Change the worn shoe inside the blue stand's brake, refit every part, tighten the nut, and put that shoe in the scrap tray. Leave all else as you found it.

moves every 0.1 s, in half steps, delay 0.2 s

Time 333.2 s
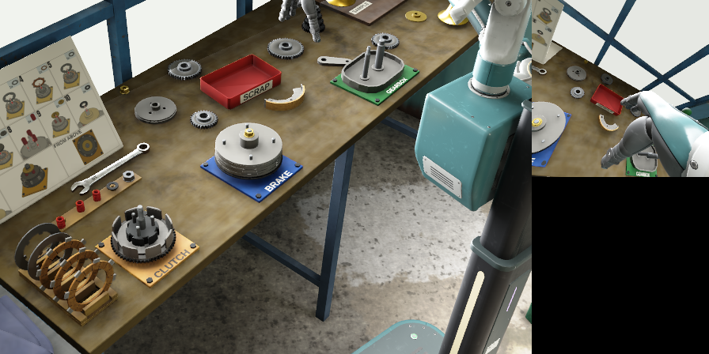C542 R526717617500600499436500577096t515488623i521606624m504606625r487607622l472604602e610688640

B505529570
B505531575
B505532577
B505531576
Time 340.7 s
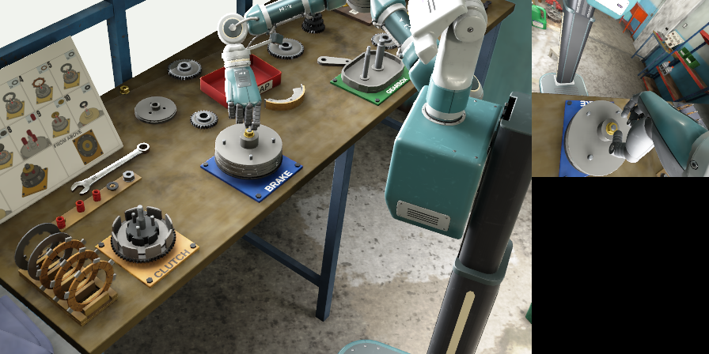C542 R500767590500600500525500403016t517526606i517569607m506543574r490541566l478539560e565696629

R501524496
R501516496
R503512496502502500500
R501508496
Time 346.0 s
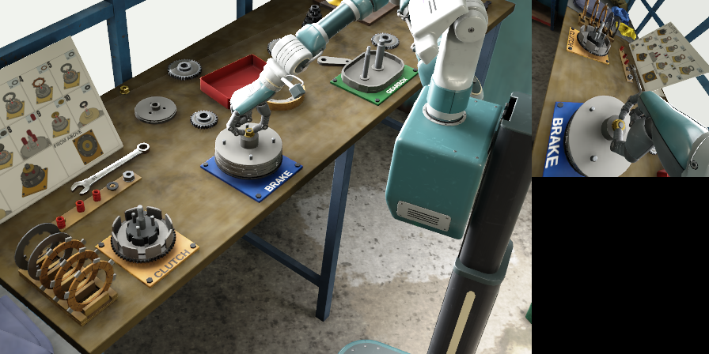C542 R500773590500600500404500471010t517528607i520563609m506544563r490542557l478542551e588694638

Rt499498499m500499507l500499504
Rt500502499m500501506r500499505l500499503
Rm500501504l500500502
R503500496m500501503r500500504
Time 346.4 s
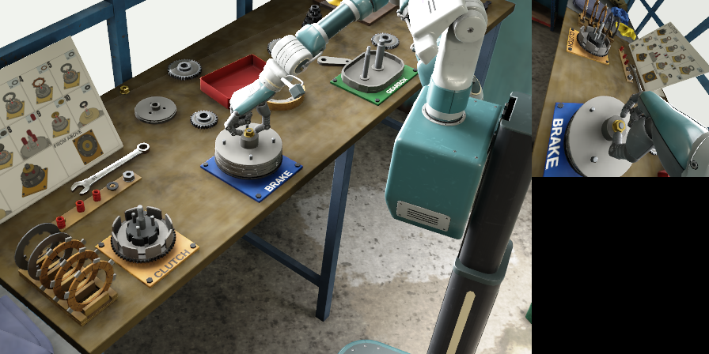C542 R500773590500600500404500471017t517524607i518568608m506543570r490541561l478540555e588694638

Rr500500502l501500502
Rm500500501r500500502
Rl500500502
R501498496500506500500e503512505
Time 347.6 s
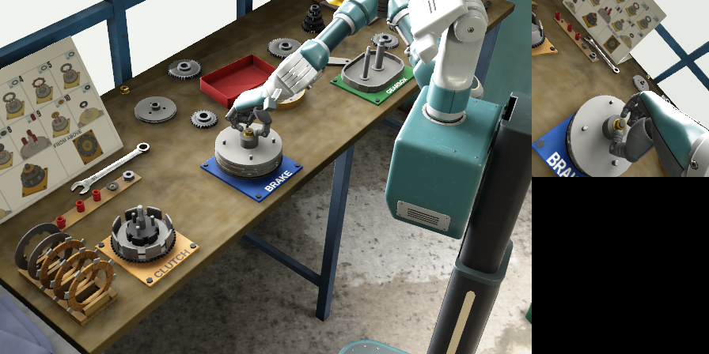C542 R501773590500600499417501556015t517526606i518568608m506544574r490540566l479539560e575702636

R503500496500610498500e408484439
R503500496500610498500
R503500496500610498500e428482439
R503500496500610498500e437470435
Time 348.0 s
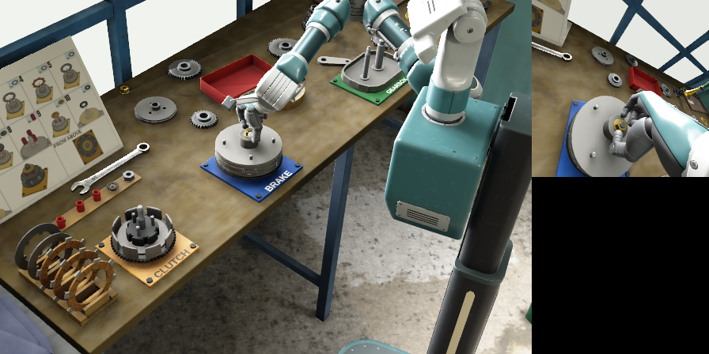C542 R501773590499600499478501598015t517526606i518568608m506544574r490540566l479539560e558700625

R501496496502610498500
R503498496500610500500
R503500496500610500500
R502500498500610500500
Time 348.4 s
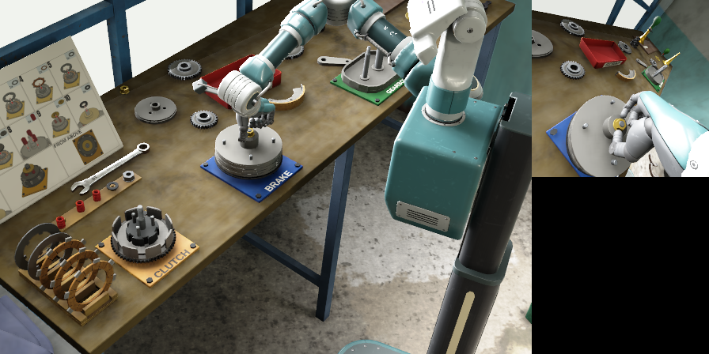C542 R501773589500600500552500586015t517526606i518568608m506544574r490540566l479539560e547698616

R501500496500608500500
R501500496500608500500
R501500496500608500500
R500500498500610500500
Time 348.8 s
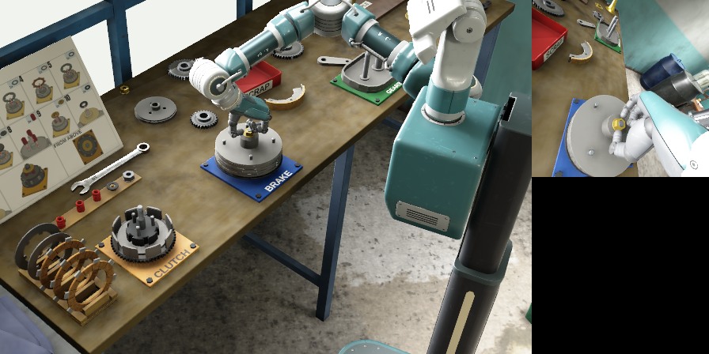C542 R501773589500600500597500526015t517526606i518568608m506544574r490540566l479539560e545704616

R500500498500610500500e528514532
R500500498502608500500
R500500498502608500500
R501498496500608502500
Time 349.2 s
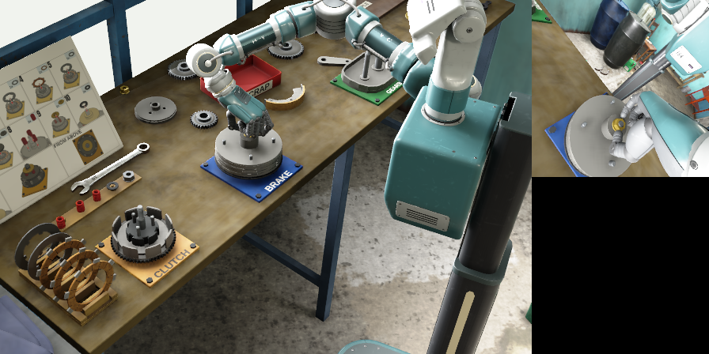C542 R501773589500600500588500452015t517526606i518568608m506544574r490540566l479539560e551707622

R500498498500610502500e574492551
R500498498500610502500
R500500498502610502500t500503500i500496499
R500500498502608502500t500505501i500495500
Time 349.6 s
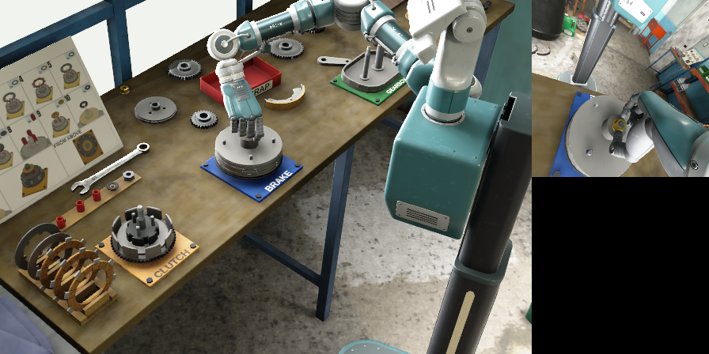C542 R500773589501600500530500405015t517526606i518568608m506544574r490540566l479539560e565706632

R500498498500594502500i500495500
R503498496500556502500t500503500i500495500
R503500496500518502500t500497500i501495500
R501500494500498500500i501495500
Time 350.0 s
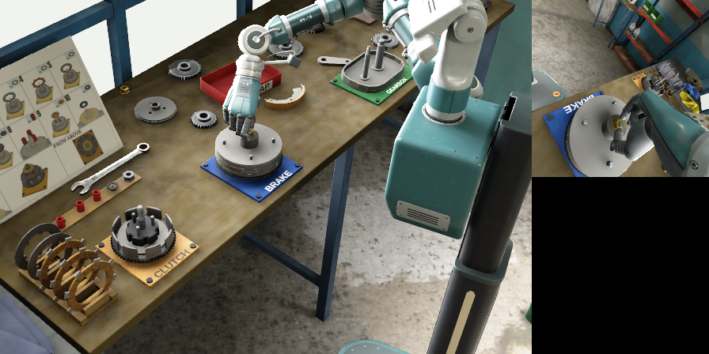C542 R500773590500600500469500405008t517530607i518562608m506544574r490540566l479539560e579702638

R501500496500494500500t501502498i501497498r500500499l500500499
R502500498502494500500t501508497i501494496m500500497r500500497l500500498
R502500498502480500500t501513495i501491494l500500497
R503500496500442500500t501510496m500500497r500500497l501500497
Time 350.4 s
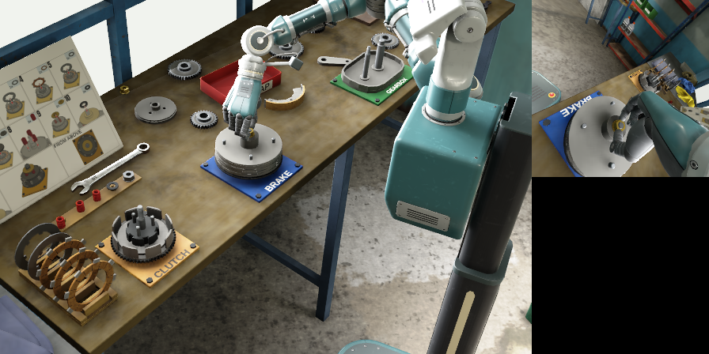C542 R500773589500600500471500404007t518529606i519560608m506544574r490540565l479539559e578703638

R501500496500404500500t501511495i503487493m500500497r500500497
R501500496500386500500m500500497r500500497l501501497e408518458
R503500494500382498500m500500497r500500497
R505500497500382498500t499510495m500500497r500500497l500500498
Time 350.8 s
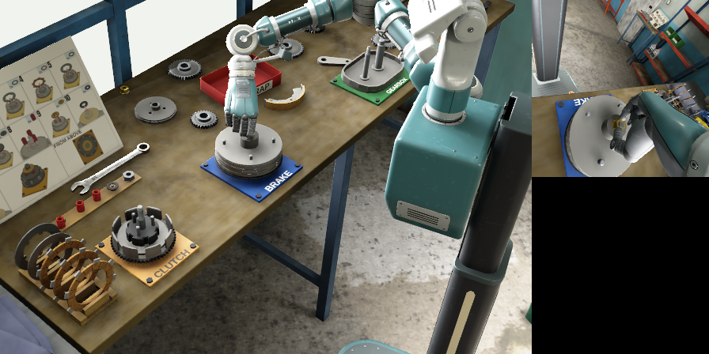C542 R500773589499600500525500403006t519531606i520560608m506544569r490540562l479539555e566706633

R504500499500382498500m500500497r500500497l500500498
R504500499500382500500i499488493m500500497
R504500499502382500500e445488449
R502500498502382500500t500510495m500501498r499501499l500501499e455468448
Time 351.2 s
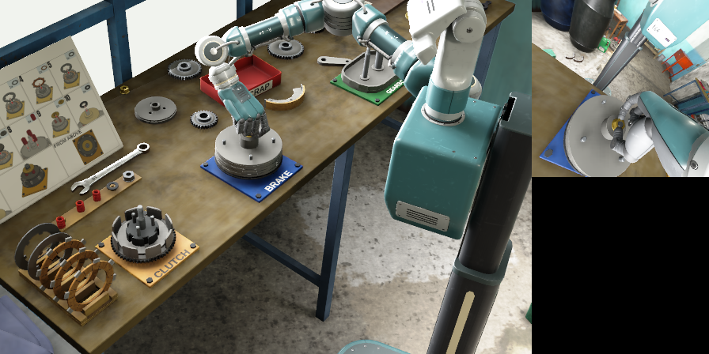C542 R501773589500600499588500452006t518531607i520561608m506544566r491540558l479540553e551707622

R502498498502382498500e468460455
R502498498502382498500
R500498500500384500500i503487493m500500499r500501499l500501499
R500498500500384500500
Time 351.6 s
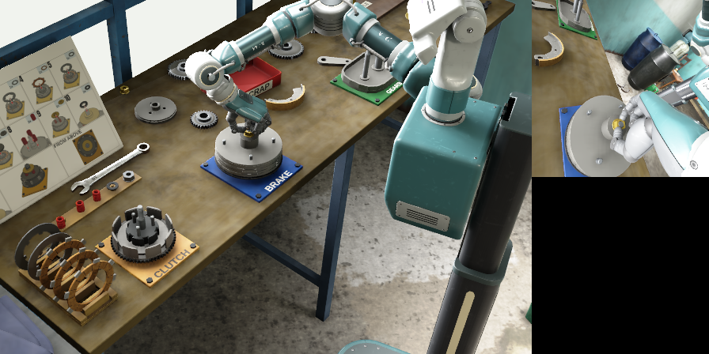C542 R501773589500600500595500531006t519531607i518561608m506545564r490540557l479541552e545701614

R500498500500382500500
R498498500502382500500i501487492r500502499
R498498500500382500500
R498498500500384500500
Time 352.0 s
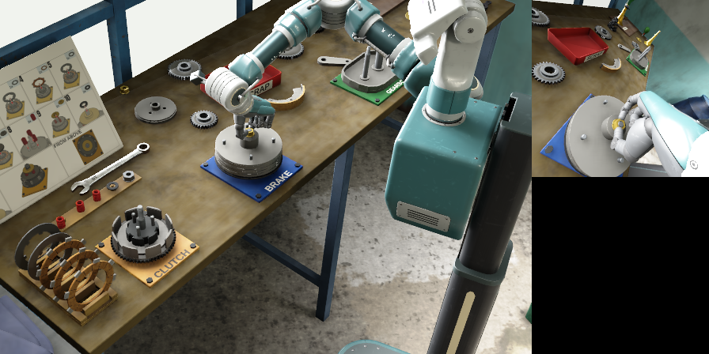C542 R501773590500600500542500591006t518532607i519561609m506545563r490541556l478541551e548696616

R498498500500384500500
R498498500500384500500
R498498498500382500500e589494558
R498498498500382500500
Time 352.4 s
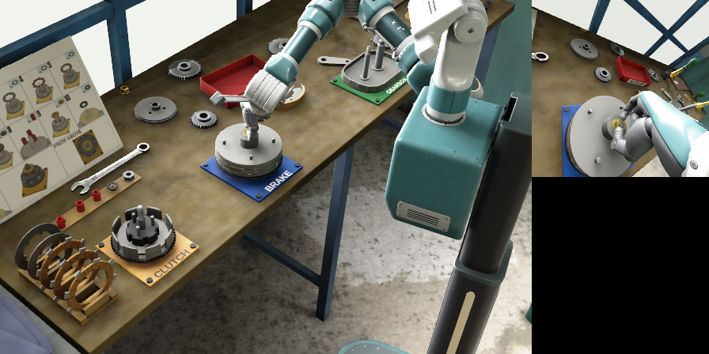C542 R501773590500600500463500593006t518531607i518561609m506545563r490543556l478541551e560693625

R498498498500384500500
R498498498500386500500e599518548
R498500498502392500500
R501500496502406500500
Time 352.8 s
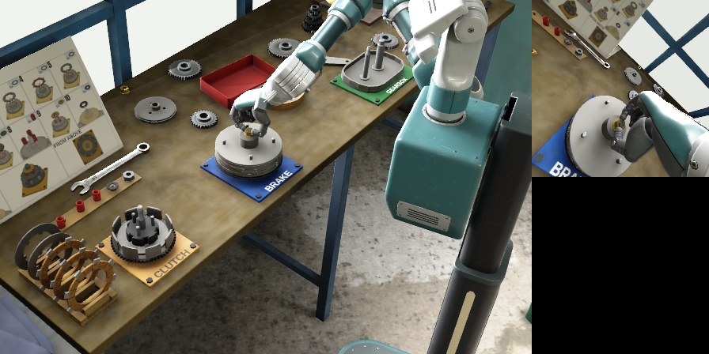C542 R501773590501600499407501538006t518531607i518561609m506545563r490543556l478541551e579695636

R501500496500420500500
R500500498498430500500t499509496i502489494
R500500498500454502500t500504498i501495498
Rt500499500i500501500
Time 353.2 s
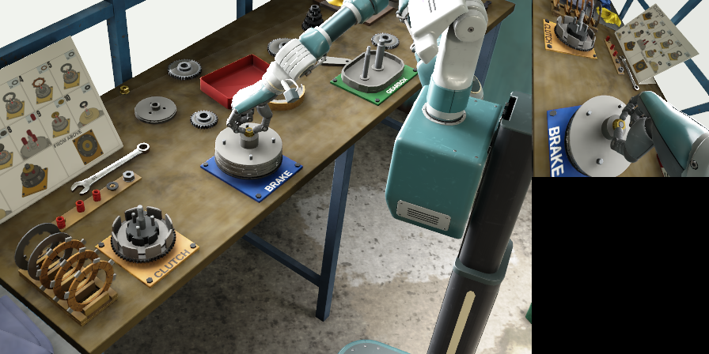C542 R500773590501600500402501479006t518531607i518561608m506545563r490543556l478541551e589696639

R500500498
Rt500498500i500502500
Rt500497500i500502500
Rt499495500i499505500m500500501
Rt499495500i499505500m500499505r500497503l501498503
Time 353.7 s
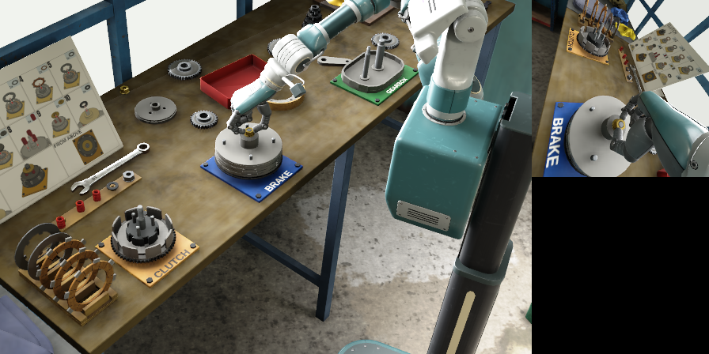C542 R500773590500600500404500471009t518530607i518563609m506545563r490543556l478541551e589696639

Rt499498500i499504499m500500506r500498506l500498505
R501500496500512498500t500501500i500501499m500500506r500499505l500499504e501514504
R503500496500538498500m500500506r500500503l500500502e497534507
R503500496500564500500m500499505r500500502l500500502e490552510
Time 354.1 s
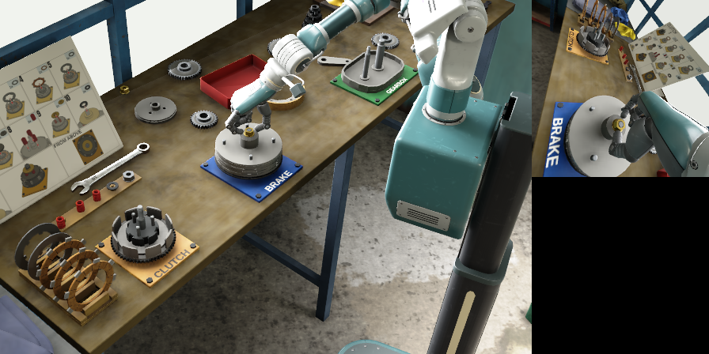C542 R500773590500600500404500472016t517525607i517568608m506544568r490540560l478539554e589697639

R500496498500584502500r500500502e475542505
R500498498500598502500m500500502r500500502
R501498496502606500500r500500502l501500502
R501498494502610500500r500500502
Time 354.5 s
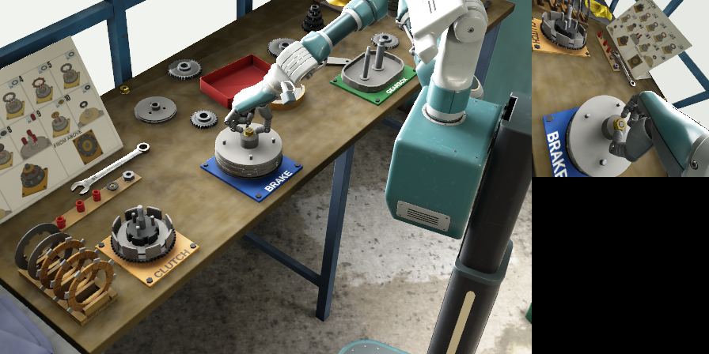C542 R501773591500600499402500518014t518526607i517568608m506543573r490541563l478539557e584705640

R501500496502610500500r500500502e399486452
R501500496500610500500l500500501e403482444
R503500496500610498500l500500501
R503498496500610498500e419476435
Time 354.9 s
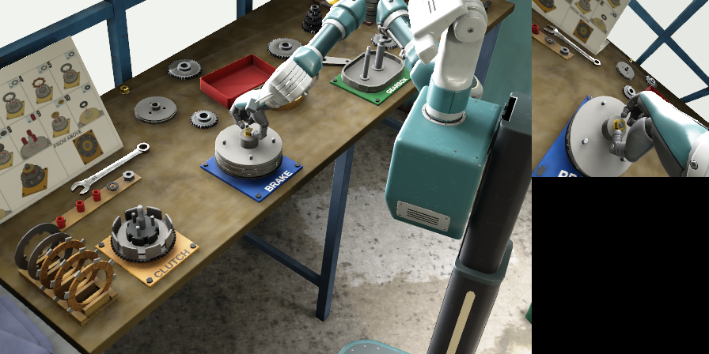C542 R501773590499600499440500580014t518527607i517568608m506544574r490540565l479539559e565702631

R503500496501610496500e430460431
R503498496502612498500e440456431
R503498494500612498500e453466440
R501498496500610500500
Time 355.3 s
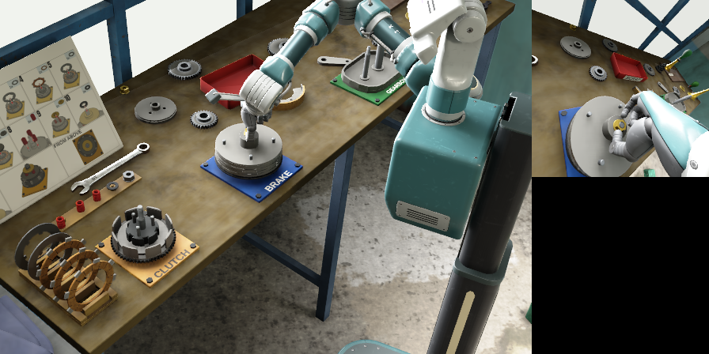C542 R501773590500600500512500599014t518527607i517568608m506544574r490540566l479539559e551696618

R500498498500610500500
R502500498500610500500e483526493
R501500496500608500500
R501500494500608500500
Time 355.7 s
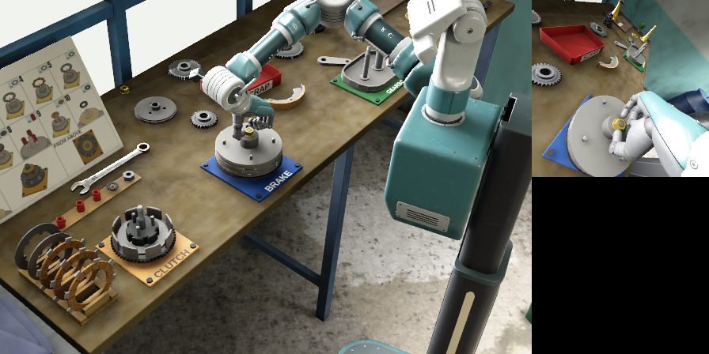C542 R501773590500600500578500562014t518527607i517568608m506544574r490540566l479539559e545697613

R501500496500608500500
R500500498500610500500
R500500498500610500500
R501500496502610500500
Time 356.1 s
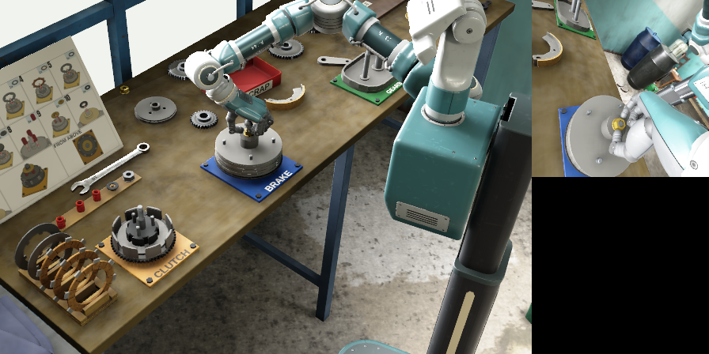C542 R501773589500600500600500491014t518527607i517568608m506544574r490540566l479539559e547702617

R501498496502608502500
R501498496500608502500
R500498498500608502500
R500500500500610502500
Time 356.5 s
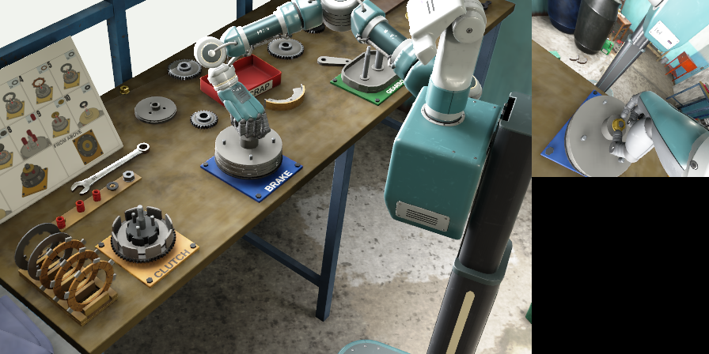C542 R500773589500600500566500425014t518527607i517568608m506544574r490540566l479539559e558703627

R500500498500610502500t500505500i501495500e584478541
R500498498500610502500
R501498496500584502500i501495500
R503498496500542502500t500498499i501495500
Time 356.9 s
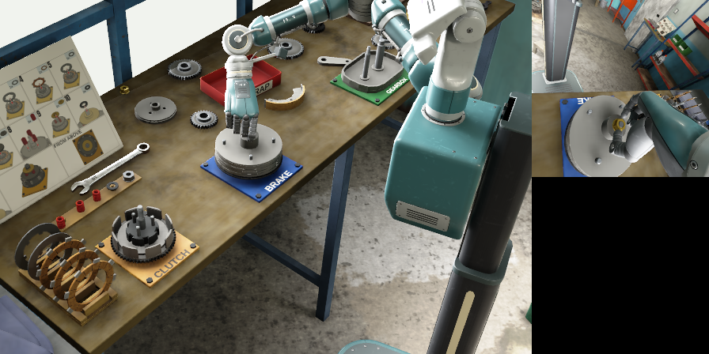C542 R500773589501600500495500400011t518529607i518565608m506544574r490540566l479539559e574699635

R501500496502508500500t500497499i500495500
R499500496502496500500t500499499i500499499
R501500496502494500500t500504498i500497497m500500499r500500499l500500499
R502500498500494500500t501510497i501493496m500500497r500500497l500500497
